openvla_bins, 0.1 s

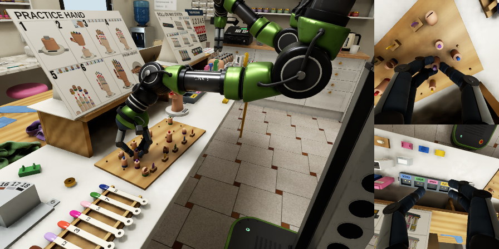R 150 -378 1081, -3 89 46, -10 46 -88, 45, tips 0 -31 146, 12 31 147, -12 31 147. L -158 83 677, -4 89 46, -94 12 -32, 3, tips 0 12 144, 12 -13 147, -12 -4 145. Base. Camera 433, 4 -89 -46

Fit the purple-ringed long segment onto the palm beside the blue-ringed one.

128 128 128 128 128 128 91 128 128 128 128 128 128 128 128 128 128 124 126 128 128 128 0 128 128 128 128 128 128 128 128 128 128 128 128
